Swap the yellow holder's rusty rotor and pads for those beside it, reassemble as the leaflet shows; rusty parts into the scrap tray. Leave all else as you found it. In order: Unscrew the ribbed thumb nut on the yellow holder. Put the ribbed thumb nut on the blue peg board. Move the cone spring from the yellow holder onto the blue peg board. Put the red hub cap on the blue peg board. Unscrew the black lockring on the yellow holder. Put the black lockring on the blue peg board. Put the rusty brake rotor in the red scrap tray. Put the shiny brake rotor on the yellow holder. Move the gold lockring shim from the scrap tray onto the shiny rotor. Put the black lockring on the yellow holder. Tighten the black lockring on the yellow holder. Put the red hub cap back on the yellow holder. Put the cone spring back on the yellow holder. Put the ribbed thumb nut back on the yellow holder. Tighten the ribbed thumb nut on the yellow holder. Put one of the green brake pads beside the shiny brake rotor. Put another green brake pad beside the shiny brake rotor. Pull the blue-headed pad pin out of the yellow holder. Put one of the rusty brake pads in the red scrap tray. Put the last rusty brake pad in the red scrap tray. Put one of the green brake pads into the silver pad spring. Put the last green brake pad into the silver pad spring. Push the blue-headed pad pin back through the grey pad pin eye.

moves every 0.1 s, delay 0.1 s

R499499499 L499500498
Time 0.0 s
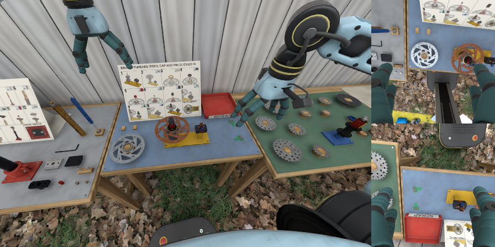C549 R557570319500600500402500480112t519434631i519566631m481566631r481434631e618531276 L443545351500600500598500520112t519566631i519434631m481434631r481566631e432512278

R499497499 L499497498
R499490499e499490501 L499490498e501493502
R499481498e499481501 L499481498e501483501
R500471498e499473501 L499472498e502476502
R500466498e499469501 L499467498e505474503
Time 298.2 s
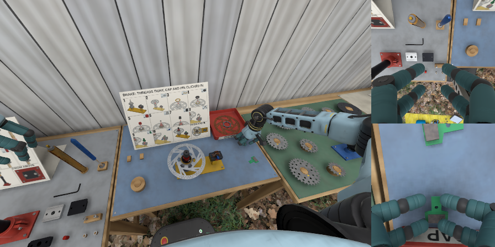C549 R584651347500600499404500474015t519484609i519516609m481509604r481491603e614557288 L400570291500600500598500520023t519520631i519480631m481480631r481520631e376539222

Rm500506506r500494506
Rm500509508r500491508
hold
R499501501
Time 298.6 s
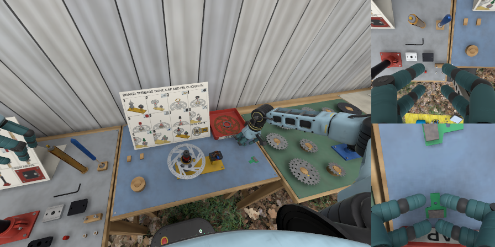C549 R584651347500600499404500474015t519484609i519516609m481512607r481489606e614557288 L400570291500600500598500520023t519520631i519480631m481480631r481520631e376539222

R497505504500502500500r500497502
R495508506500503500500
R495511507
R496512505500502500500m500501500
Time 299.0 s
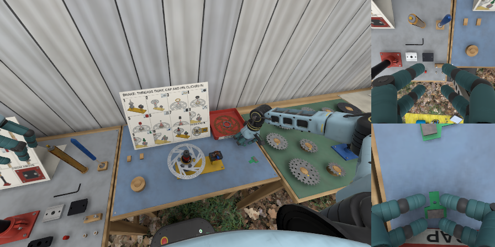C549 R583653348500600499403499475015t519484609i519516609m481515609r481485609e613558289 L400570291500600500598500520023t519520631i519480631m481480631r481520631e376539222

R498512502
R500510500
hold
R501506500m500502503
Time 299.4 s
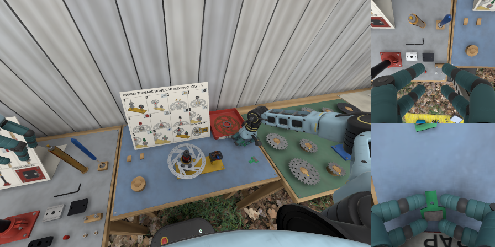C549 R582655350500600499403499477015t519484609i519516609m481514606r481485608e611560292 L400570291500600500598500520023t519520631i519480631m481480631r481520631e376539222

Rm500502504
Rm500503505
Rm500504506r500499502
hold
Rm500505507r500499503
Rt500501500i500499500r500498503
Rt500505500i500495500m500499504r500499502
Rm500498503r500499501
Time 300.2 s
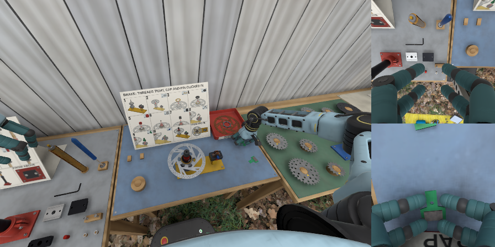C549 R582656350499600500403499477014t519485609i519515609m481513606r481485608e611560293 L400570291500600500598500520023t519520631i519480631m481480631r481520631e376539223

Rt500505500i500495500m500498503r500499501
Rt499500500i500495500m500498503
Rt500499500i500495500m500498503
Ri500495500m500498504
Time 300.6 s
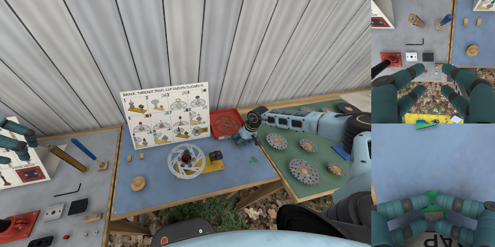C549 R582656350500600500403500477005t518488609i519509609m481509606r481485607e611560292 L400570291500600500598500520023t519520631i519480631m481480631r481520631e376539223

Ri500500499
Ri500501500m500498504
Rm500498503r500499501
Rt500502499i500497498m500502502r500501500
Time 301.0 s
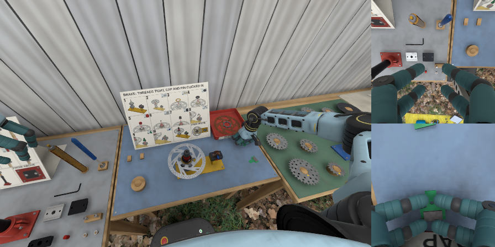C549 R582656350500600500403500477005t519487609i519509609m481505606r481484607e611560292 L400570291500600500598500520023t519520631i519480631m481480631r481520631e376539223

Rt500503498i500495497m500501501r500503499
hold
Ri500494497
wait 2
R502504495
R503503491
